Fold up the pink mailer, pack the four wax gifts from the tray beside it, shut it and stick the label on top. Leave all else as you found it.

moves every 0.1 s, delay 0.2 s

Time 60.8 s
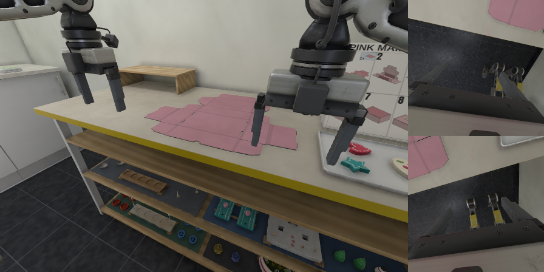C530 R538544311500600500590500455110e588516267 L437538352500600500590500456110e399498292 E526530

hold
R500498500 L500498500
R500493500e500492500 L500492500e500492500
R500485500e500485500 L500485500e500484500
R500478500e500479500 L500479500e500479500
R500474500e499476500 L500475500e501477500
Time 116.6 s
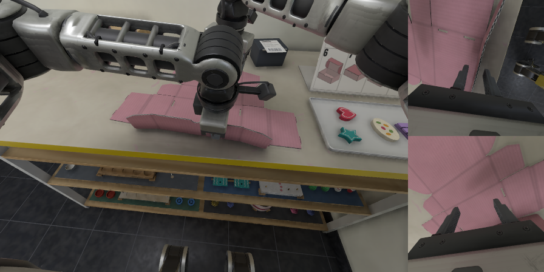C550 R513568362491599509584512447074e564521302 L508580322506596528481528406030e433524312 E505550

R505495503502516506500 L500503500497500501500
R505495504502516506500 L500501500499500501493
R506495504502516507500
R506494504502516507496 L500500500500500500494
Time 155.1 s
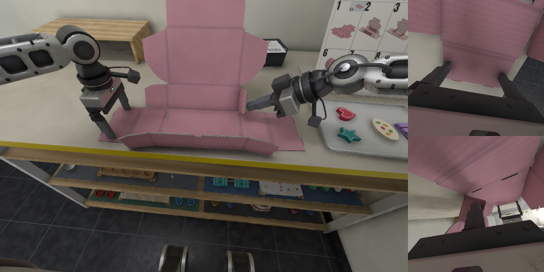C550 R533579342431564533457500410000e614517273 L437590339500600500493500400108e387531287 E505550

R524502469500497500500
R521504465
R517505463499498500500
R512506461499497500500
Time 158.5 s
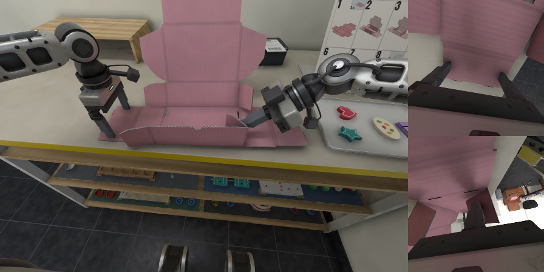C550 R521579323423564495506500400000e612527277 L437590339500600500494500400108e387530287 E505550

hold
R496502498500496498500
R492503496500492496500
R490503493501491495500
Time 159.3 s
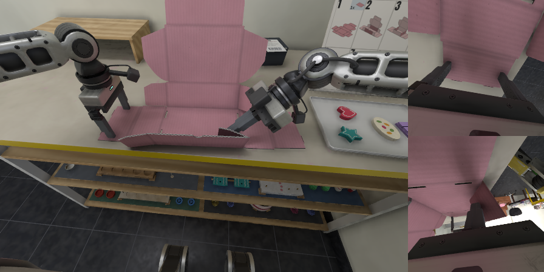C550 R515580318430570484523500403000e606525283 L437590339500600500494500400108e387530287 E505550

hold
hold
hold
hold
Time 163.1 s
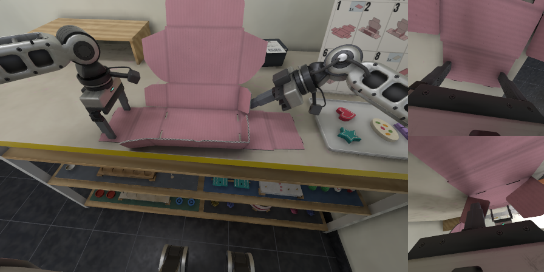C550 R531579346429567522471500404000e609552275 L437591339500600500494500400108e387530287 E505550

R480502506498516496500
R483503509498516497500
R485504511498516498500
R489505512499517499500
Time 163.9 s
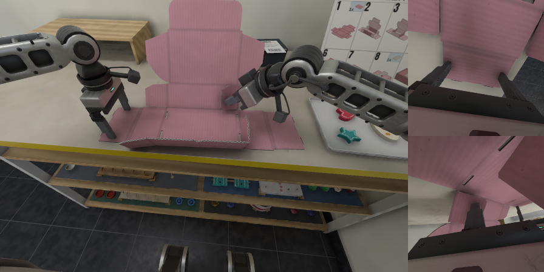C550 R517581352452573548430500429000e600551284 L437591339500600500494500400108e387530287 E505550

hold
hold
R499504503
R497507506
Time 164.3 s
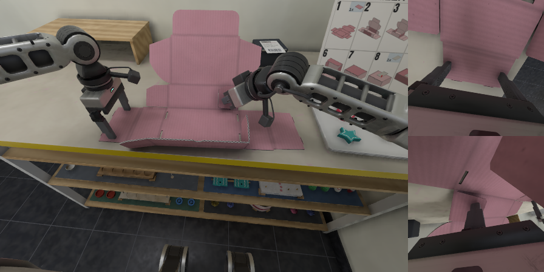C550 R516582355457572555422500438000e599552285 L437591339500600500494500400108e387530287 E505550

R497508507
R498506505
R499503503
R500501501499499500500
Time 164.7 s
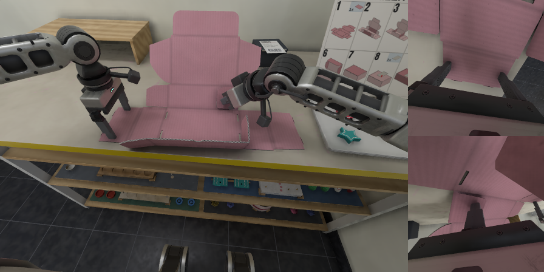C550 R515584356457572555422500438000e598553286 L437591339500600500494500400108e387530287 E505550

R502497495499495500500
R505492489500490500500
R508490485500487500500
R512491483500485500500
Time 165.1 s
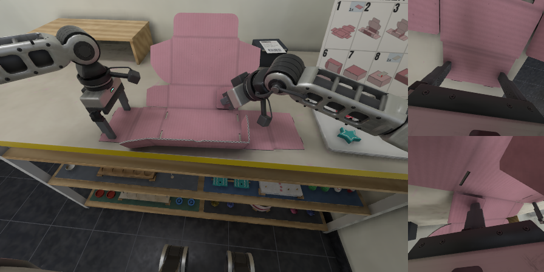C550 R516584356455572553424500435000e598552285 L437591339500600500494500400108e387530287 E505550

R518493484500484500500
R523495487500484500500
R526498491499483500500
R526501496499483499500
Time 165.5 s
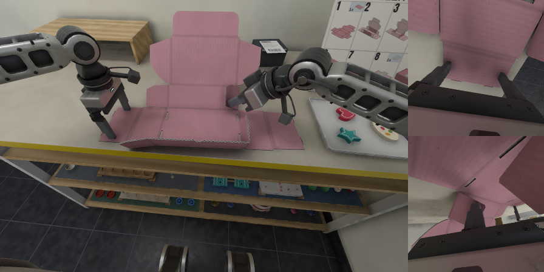C550 R523579348443572541442500419000e608549278 L437591339500600500494500400107e387530287 E505550

R524503502500484499500
R520504505500485500500
R512503505500490500500
R503501502500496500500
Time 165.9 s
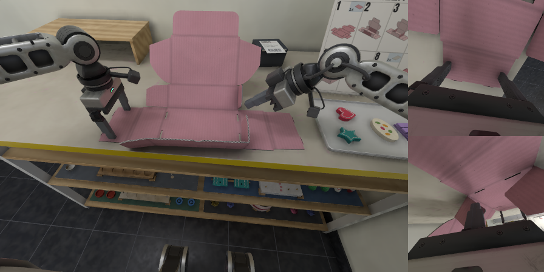C550 R534580346436572526463500407000e611548275 L437591339500600500494500400107e387530287 E505550

hold
R499501501
R500501501500499499500
R501499500501493498500
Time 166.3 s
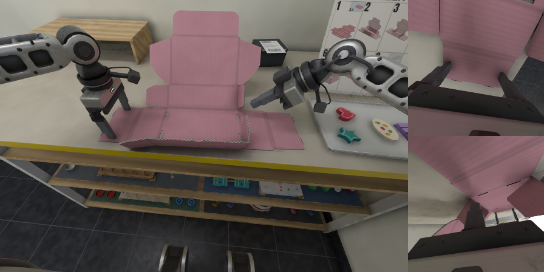C550 R536580347434572522469500405000e610549275 L437591339500600500494500400107e387530287 E505550

R501496498503486496500
R501493498504482495500
R502492498503481494500
R502491499503482494500
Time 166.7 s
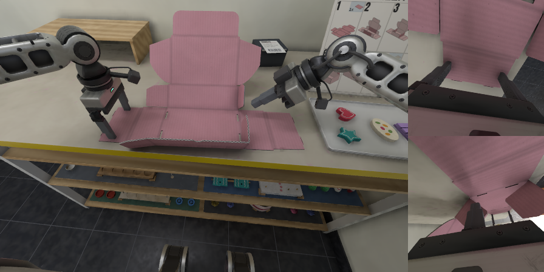C550 R536579346434573517479503402000e609548277 L437591339500600500494500400107e387530287 E505550

R502490500503482495500
R501489500503482495500
R500489501503482494514
R500489503504482494508
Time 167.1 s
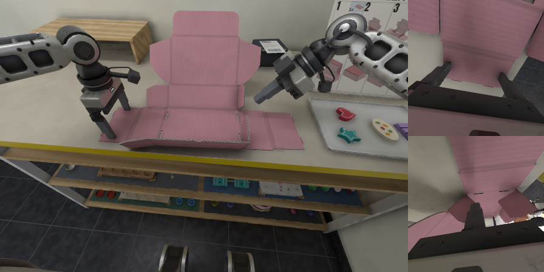C550 R537574346438579501511509401000e604544284 L437591339500600500494500400107e387530287 E505550

R499488505504482495496
R498488506503482495500
R498489506503482494508
R497490506503482494500
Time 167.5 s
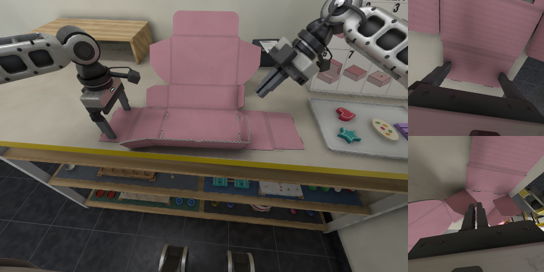C550 R537568347446583490538513408010e596538291 L437591339500600500494500400107e387530287 E505550

R495490506503482495505
R494491508504482495500
R494492509504483494505
R493493509503483494500
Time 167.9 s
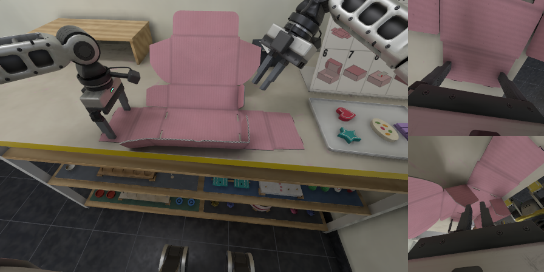C550 R536564349457588480562513423019e586532297 L437591339500600500494500400107e387530287 E505550

R492495509503482495504
R492497509504482495500
R492499508504482494505
R492501507504482494500
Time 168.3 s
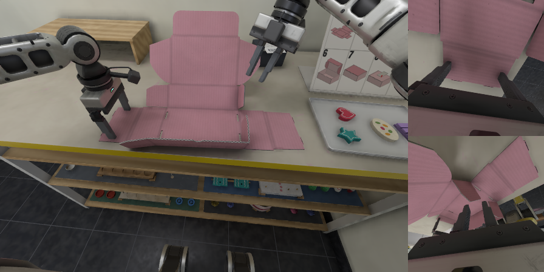C550 R533561352468592476579512440028e576527300 L437591339500600500494500400107e387530287 E505550

R492503507504482495503
R494505506504482495500
R494506504503482494500
R495507503503482494500
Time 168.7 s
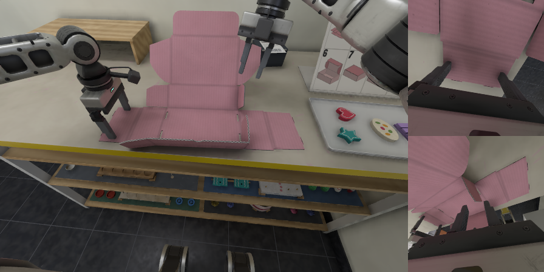C550 R530561355483595475593508465036e564523303 L437591339500600500494500400107e387530287 E505550

R497508502503483495500
R499513500502490497500
R499519498
R500521497500500500500
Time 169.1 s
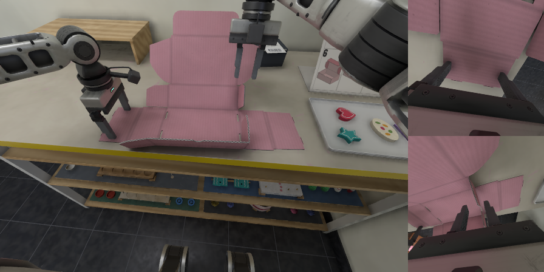C550 R529563356497597477600501491036e557522303 L437591339500600500494500400107e387530287 E505550

R500521496
R500520496500500500500
R499520497500500500479
R498513498
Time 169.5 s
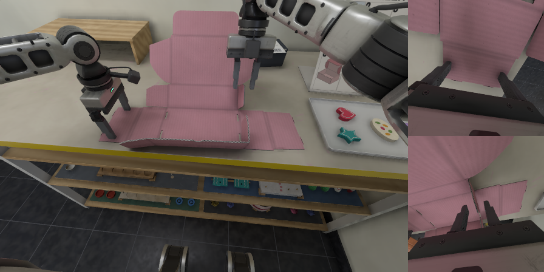C550 R528573354499597477600500494036e563528303 L437591339500600500494500400107e387530287 E505550

R497505500
hold
hold
R499500501
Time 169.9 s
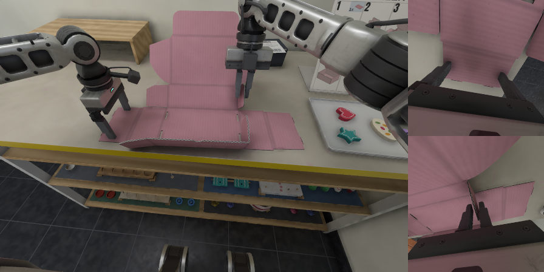C550 R528577353499597478600500494015e563530303 L437591339500600500494500400107e387530287 E505550

R499500501500500500485
hold
hold
hold
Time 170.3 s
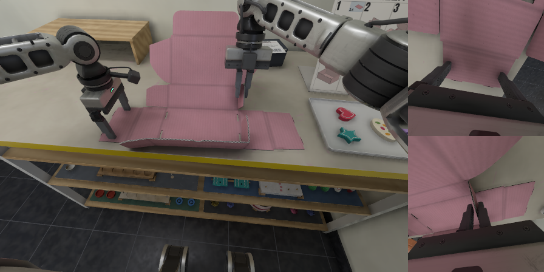C550 R528577353499597478600500494003e563530303 L437591339500600500494500400107e387530287 E505550

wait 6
R500501499504500500500
R500501498508500499500
R500502496511500499500
R499502495513500499500
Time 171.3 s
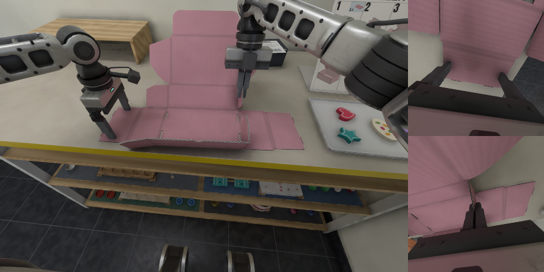C550 R528577353499598480600500494002e566530303 L437591339500600500494500400107e387530287 E505550

R499503494515500499500
R499503493516500499500
R500504493516500499500
R500504494515500499500
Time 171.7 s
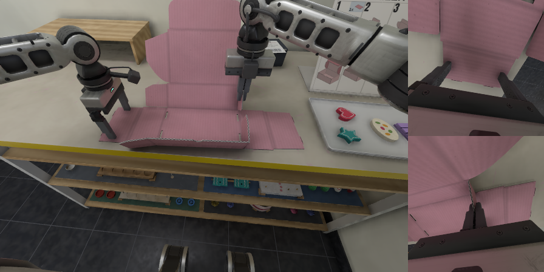C550 R527577350500600503600500494002e581531299 L437591340500600500495500400107e387530287 E505550

R500504494515500499500
R500505494516500499500
R500506494516500498500
R500506494515500498500
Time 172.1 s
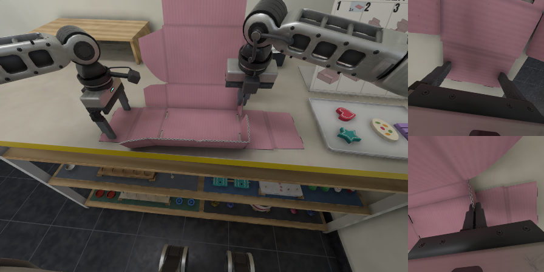C550 R527579347501596528600500494002e589533295 L437591339500600500495500400107e387530287 E505550

R500506495514500499500
R500506496513500499500
R499506497511501499500
R499505498509501499500
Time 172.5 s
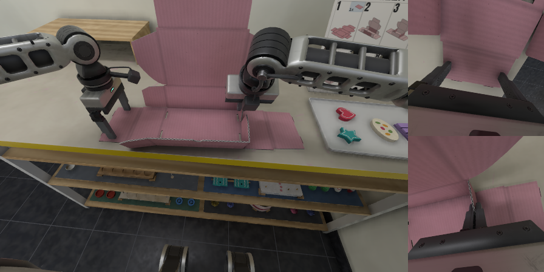C550 R527581344502586550600500495002e594535292 L437591340500600500495500400107e387530287 E505550

R499505499507500499500
R500504499504499499500
R500505500502500499500
R500507500
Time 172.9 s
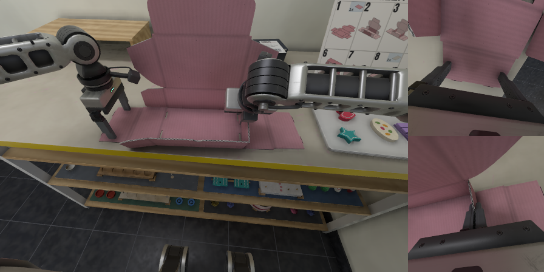C550 R527582343503579561600500494002e595536292 L437591340500600500495500400107e387530287 E505550

hold
hold
L500501499
L500493499500500499482
L499489504500500495500
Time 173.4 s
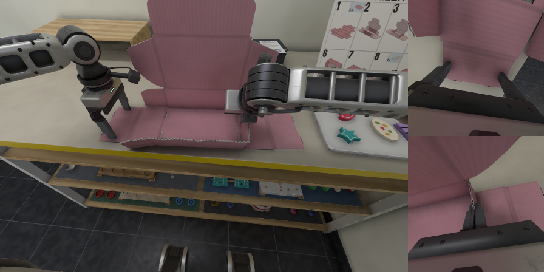C550 R527582343504578562600500494002e595537292 L437591340500600500495500400107e387530288 E505550

L499490510500500491470
L500494514500500489500
L500495517500499489480
L500494520500499489500
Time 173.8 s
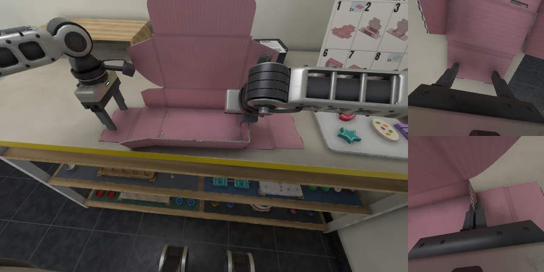C550 R527582343504578562600500494002e595537291 L437587342509600500495500400069e386530286 E505550

L500495521500499489480
L503495523500499489500
L506496525500499489480
L510497525500500489500
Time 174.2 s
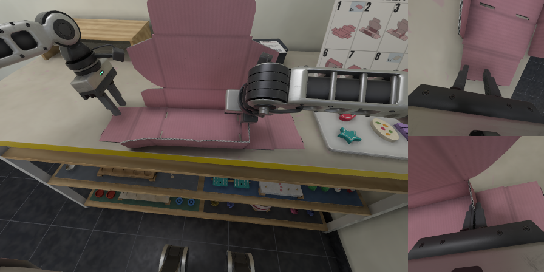C550 R527582343504578562600500494002e595537291 L437585350525597500496501400029e388532288 E505550

L513498523500499489492
L516498520500499489500
L519500516499499489500
L522501511500499490500
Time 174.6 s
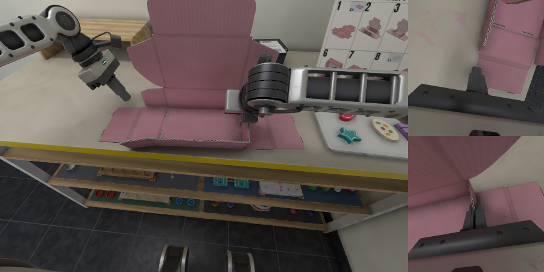C550 R527582343504578562600500494002e595537291 L442583360541591500497501400000e394534294 E505550

L523501507500499490500
L522501502500499489500
L521501500500499488500
L518501499500499489500
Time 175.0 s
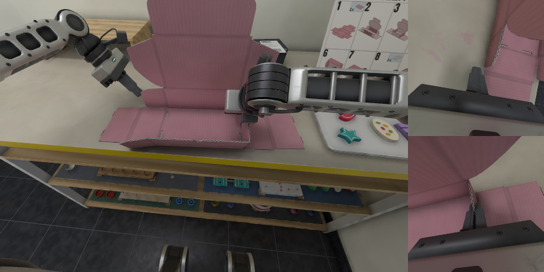C550 R527582343504578562600500494002e595537291 L451583364555583499498500400000e398538296 E505550

L515501499500499490500e499505499
L508501499499500494500
L502500500
L501500501500500499500
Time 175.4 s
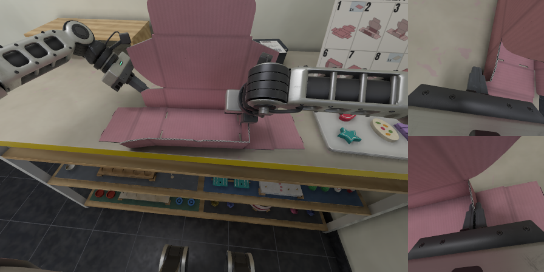C550 R527582343504578562600500494002e595537291 L458583364567574500500500400000e397540296 E505550

hold
L499501499500499500500e498496498
L498501491500495502500
L497501483500491504500
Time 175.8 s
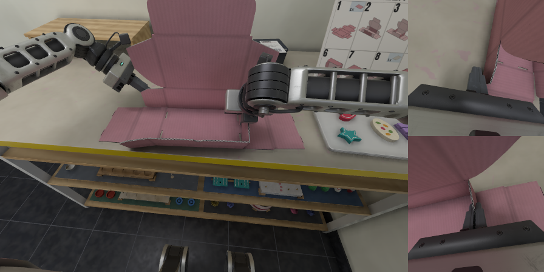C550 R527582343504578562600500494002e595536291 L459583364568573500500500400000e397540296 E505550

L498501480499487505500
L500500482499485505500
L503500484499484505500
L505499485499484504500
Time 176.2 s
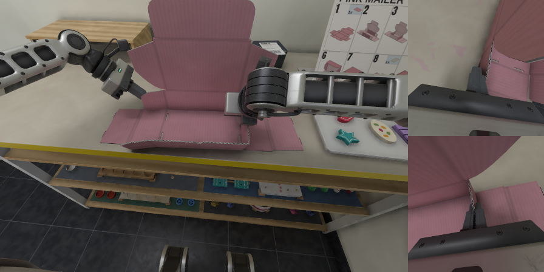C550 R527584343504578562600500494002e595537291 L458585357563577510515500401000e388539287 E505550

L506500485498484504500
L507500487498484504500
L509500488498484504500
L512500489497484504500
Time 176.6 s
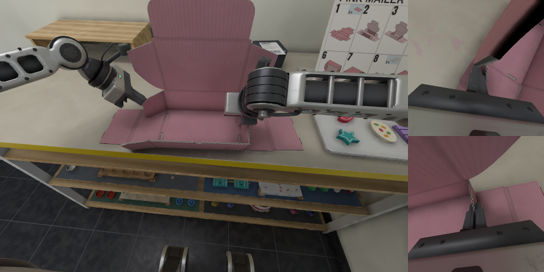C550 R527584343503578562600500494002e595537291 L460585350554581523539500408000e384536282 E505550

L513500491496484504500e504493507
R501508500 L515500492497484503500
L516501495497484502500
L518501496497484501500
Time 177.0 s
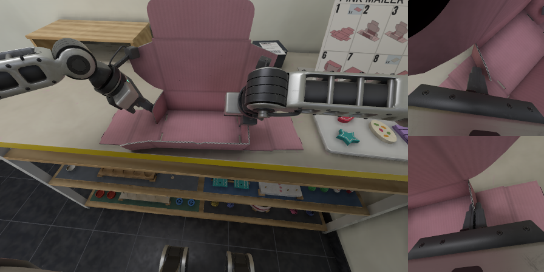C550 R527583343503578562600500494002e595537291 L464584346542585532560501420000e385533284 E505550

L520501499498484501500
R499508500499499500500 L519501502498484501500
L517501504498484501500
L516501507498484501500
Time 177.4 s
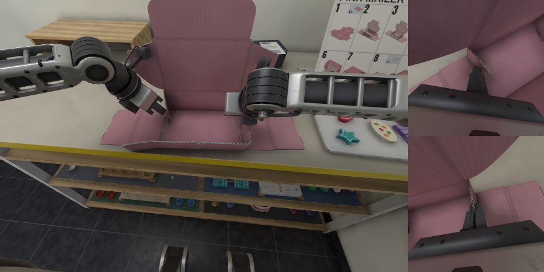C550 R527583343504578563600500493002e595537292 L472584345531587539578500437000e392533292 E505550

L515500509498484500500
L514500510499484500500
L511500512500485500500
L509500512500487500500
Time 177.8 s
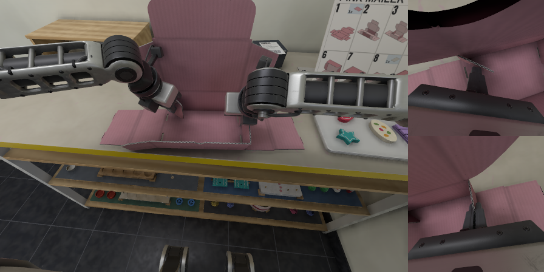C550 R527583343504578563600500494002e595537291 L478584347520588542590500457000e401533300 E505550

L505500508500492500500
Le503496502
hold
hold
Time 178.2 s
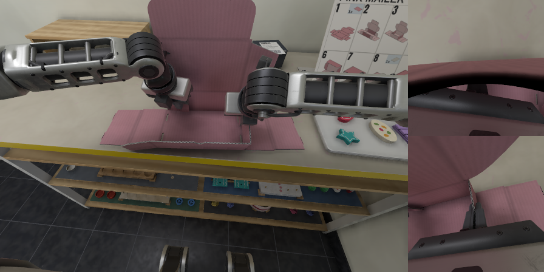C550 R527583343504578563600500494002e595537291 L482584351513588545596500472000e406533303 E505550

L496502496500506500500
L492502491500512500500
L490502489500515500500
L489501490500516500500
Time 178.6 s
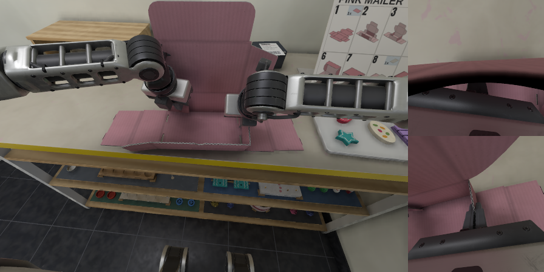C550 R527584343504578563600500494002e595538291 L481585350514588545595500469000e405534302 E505550

L486501492500516499500
L484501493501516499500
L483501496502516499500
L483501498502516498500
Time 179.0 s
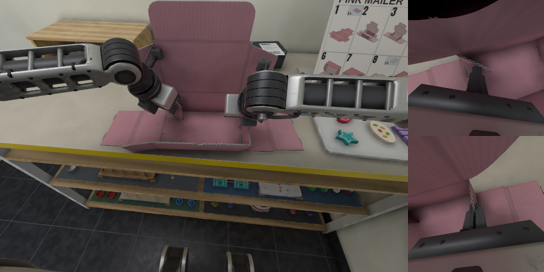C550 R527584343504578563600500494002e595538291 L475585345526588540584500445000e393534293 E505550

L483501501501516498500
L483501504501516499500
L485500506502516498500
L487501506502515497500
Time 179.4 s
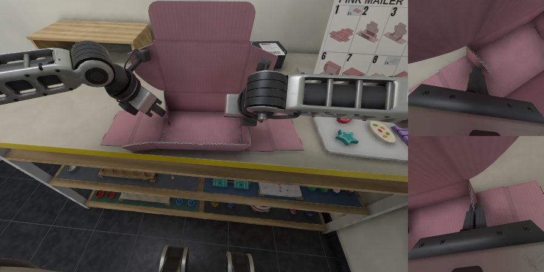C550 R527584343504578563600500494002e595538291 L467585345537586535568500427000e386534285 E505550

L492501505502510498500
hold
hold
hold
